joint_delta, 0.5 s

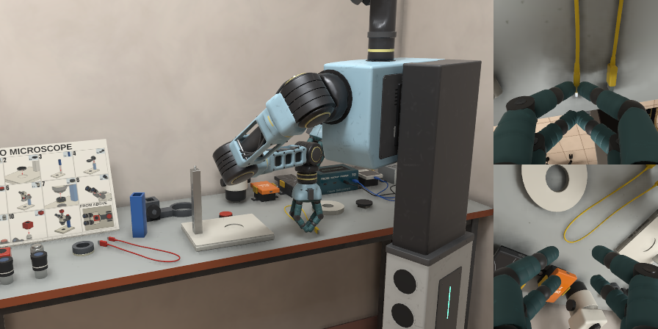R joints 22 37 -8 97 64 -101 -94, 487 -264 157, 8 42 -91, -39 85 36, 33, tips 18 -25 131, 19 25 131, -19 24 131, -19 -25 131. L joints 52 10 -91 97 54 -90 145, 306 -38 35, -5 5 -100, -55 -84 -2, 1, tips 19 9 130, 19 -8 130, -19 -4 131, -19 6 130. Torso joints 750. Base. Camera -658 1071 607, 72 -65 -25, -67 -74 -1

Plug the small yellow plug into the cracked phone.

R492501499502528496512502t500500500i500501500m500501500r500499500 L569435462473497456336499t500486494i500521488m500523486r500479488 B500500500
